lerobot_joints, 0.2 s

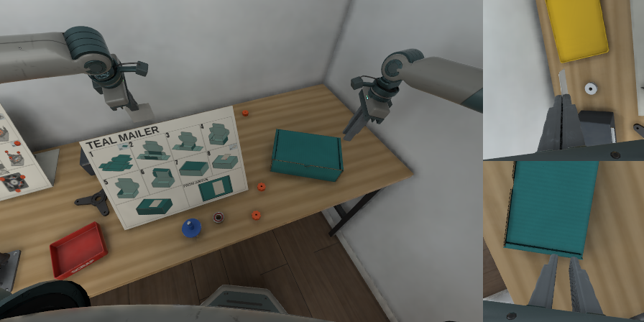R joints 84 45 -94 81 93 -76 -50, 688 -316 935, 1 14 -99, 100 -10 0, 19. L joints 101 60 -107 113 64 -75 -9, 651 399 1037, 42 17 -89, -82 -35 -46, 0. Torso joints 771. Base. Head 5 53. Camera 130 7 1487, 60 5 -80, 9 -100 0
{"right_j1.pos": 83.6, "right_j2.pos": 45.2, "right_j3.pos": -93.8, "right_j4.pos": 80.9, "right_j5.pos": 92.9, "right_j6.pos": -75.8, "right_j7.pos": -49.7, "right_grip.pos": 15, "left_j1.pos": 100.8, "left_j2.pos": 60.3, "left_j3.pos": -107.1, "left_j4.pos": 113.5, "left_j5.pos": 64.4, "left_j6.pos": -74.7, "left_j7.pos": -8.6, "left_grip.pos": 0, "t1.pos": 770.9, "forward.pos": 0.0, "left.pos": 0.0, "turn_left.pos": 0.0, "pan.pos": 5.1, "tilt.pos": 53.1}

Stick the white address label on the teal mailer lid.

{"right_j1.pos": 83.9, "right_j2.pos": 45.3, "right_j3.pos": -93.8, "right_j4.pos": 81.1, "right_j5.pos": 93.0, "right_j6.pos": -76.0, "right_j7.pos": -49.6, "right_grip.pos": 15, "left_j1.pos": 100.2, "left_j2.pos": 48.8, "left_j3.pos": -106.3, "left_j4.pos": 110.8, "left_j5.pos": 63.8, "left_j6.pos": -78.0, "left_j7.pos": -1.7, "left_grip.pos": 1, "t1.pos": 768.2, "forward.pos": 0.0, "left.pos": 0.0, "turn_left.pos": 0.0, "pan.pos": 5.1, "tilt.pos": 53.1}
